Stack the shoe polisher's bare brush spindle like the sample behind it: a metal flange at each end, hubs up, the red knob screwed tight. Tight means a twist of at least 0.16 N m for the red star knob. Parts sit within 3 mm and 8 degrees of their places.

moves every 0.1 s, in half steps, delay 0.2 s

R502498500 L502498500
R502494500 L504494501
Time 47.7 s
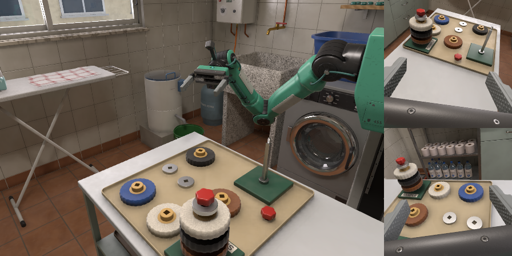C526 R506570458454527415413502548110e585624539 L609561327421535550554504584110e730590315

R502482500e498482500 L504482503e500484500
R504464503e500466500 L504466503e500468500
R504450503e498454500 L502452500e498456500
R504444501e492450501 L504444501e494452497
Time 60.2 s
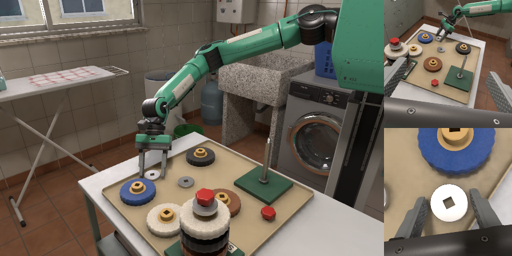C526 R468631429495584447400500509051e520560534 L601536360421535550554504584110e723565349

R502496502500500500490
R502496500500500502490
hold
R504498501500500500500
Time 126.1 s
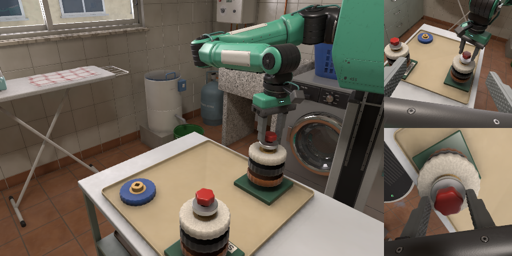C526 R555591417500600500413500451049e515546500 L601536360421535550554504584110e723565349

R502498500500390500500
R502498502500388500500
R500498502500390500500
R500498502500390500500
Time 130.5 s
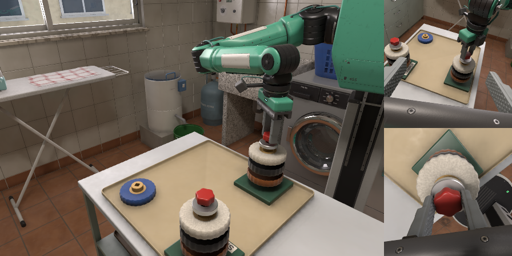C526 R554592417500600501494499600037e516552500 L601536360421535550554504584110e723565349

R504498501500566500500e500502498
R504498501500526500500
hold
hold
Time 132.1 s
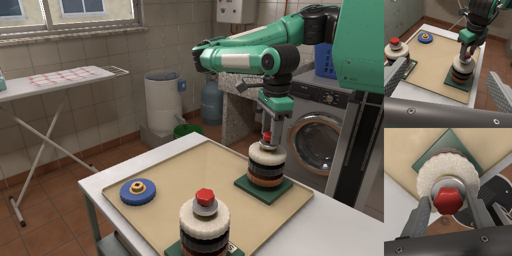C526 R555592417500600501472500596049e516551500 L601536360421535550554504584110e723565349

R502498500500390500500
R502498500498390500500
R502498502498390500500e496482501
R501498504500390500500
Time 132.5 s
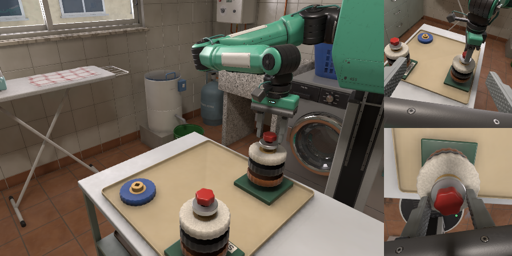C526 R555592417500600501411500546049e515549500 L601536360421535550554504584110e723565349

R502498502500390500500
R502498500500388500500
R502500502500390500500
R502500502500390500500
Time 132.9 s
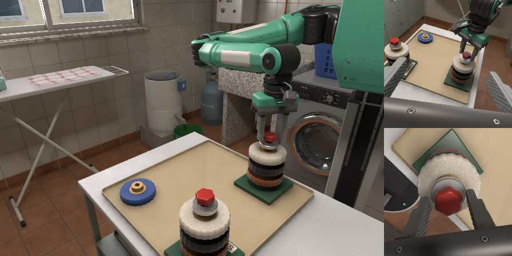C526 R555592417500600500405500469049e515546500 L601536360421535550554504584110e723565349

R500498502500390500500
R500496502500390500500
R502498502500390500500
R502498502500390500500
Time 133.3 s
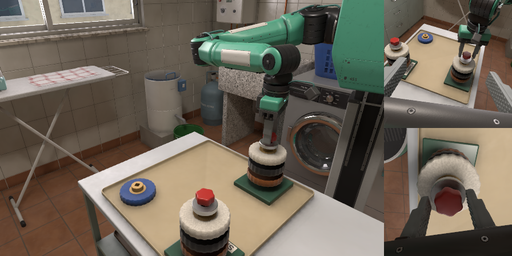C526 R555592417500600500457500410049e514545500 L601536360421535550554504584110e723565349

R502498502500388500500
R500498502500390500500e498486498
R500500502500390500500
R500498502500390500500
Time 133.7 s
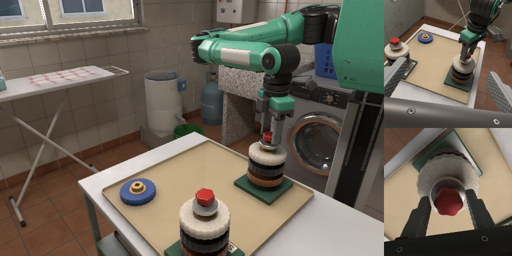C526 R555592417500600500535500407049e514544501 L601536360421535550554504584110e723565349

R502498502500390500500
R502498502500388500500
R502498500500396500500
R502498500500434500500
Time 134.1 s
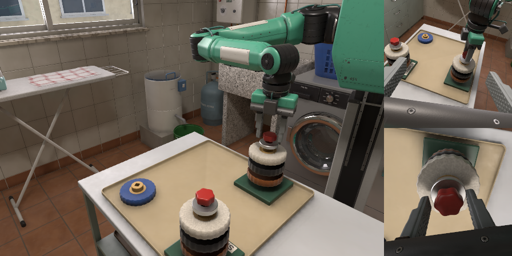C526 R555592417500600499587499451049e514541501 L601536360421535550554504584110e723565349

hold
R502498502500496500500
R502498502500500500460
R500498502500500502460
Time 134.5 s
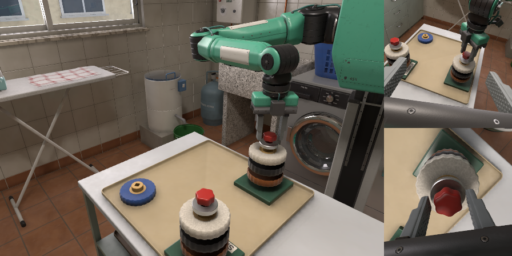C526 R555592417501600500600499499049e514541501 L601536360421535550554504584110e723565349

R500498502500500502461
hold
R502498502500508500500
R502498502500546500500
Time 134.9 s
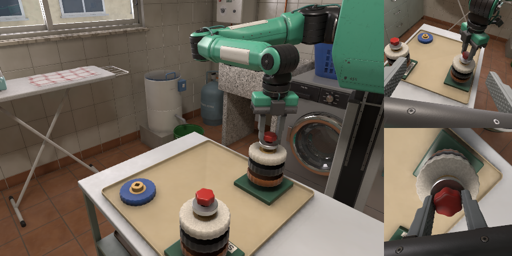C526 R555592417501600500600499499037e514541501 L601536360421535550554504584110e723565349

R502498502500586500500
R502498502500606500500e501500496
R502498502500610500500
R502498502500608500500
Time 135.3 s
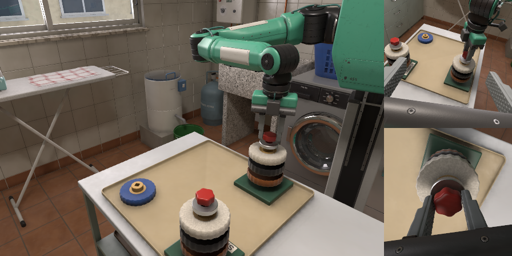C526 R555592417501600500595499468037e514542501 L601536360421535550554504584110e723565349

R502498502500610500500
R502498502500612500500
R502498502500612500500
R502498502500610500500
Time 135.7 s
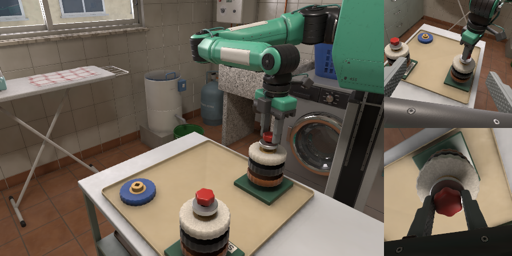C526 R555592417500600499534499406037e514542501 L601536360421535550554504584110e723565349

R502498502500610500500
R502498502500610500500
R502498502500610500500
R502498502500610500500e501502496
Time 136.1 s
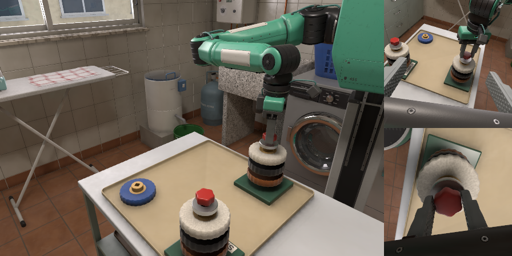C526 R555592417500600500456499410037e514545500 L601536360421535550554504584110e723565349

R502498502500612500500
R502498502500610500500
R502498502500610500500
R502498502500610500500
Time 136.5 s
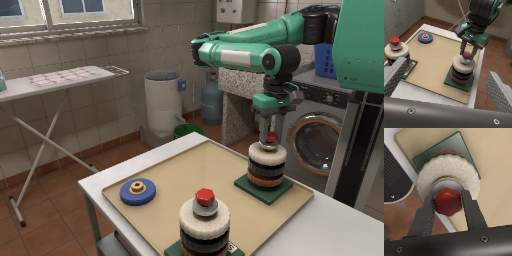C526 R555592417500600500405500470037e515546500 L601536360421535550554504584110e723565349

R502498502500610500500
R504498503500610500500
R504498503500610500500
R504498503500610500500
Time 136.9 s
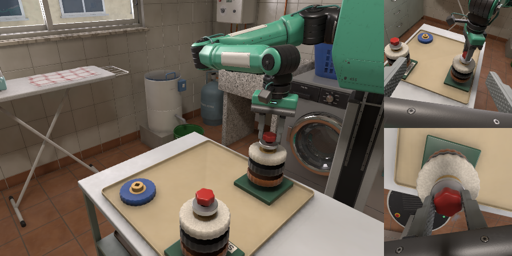C526 R555592417500600500412500547037e515549500 L601536360421535550554504584110e723565349

R504498503500608500500
R504498503500594500500e503508496
R504498503500582500500
R504498503500574500500
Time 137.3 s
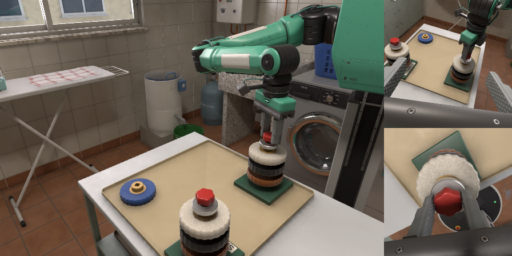C526 R555592417500600500462500593037e516551500 L601536360421535550554504584110e723565349

R504498501500570500500
R502498500500546500500
hold
hold
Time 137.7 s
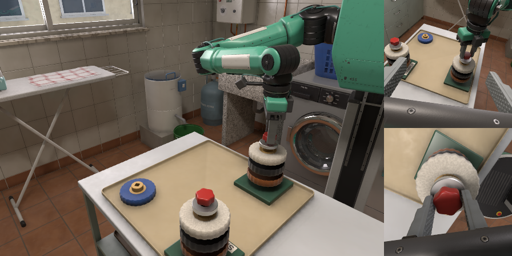C526 R555592417501600500521500598037e516553500 L601536360421535550554504584110e723565349

hold
R500498502500500502518
hold
hold
hold
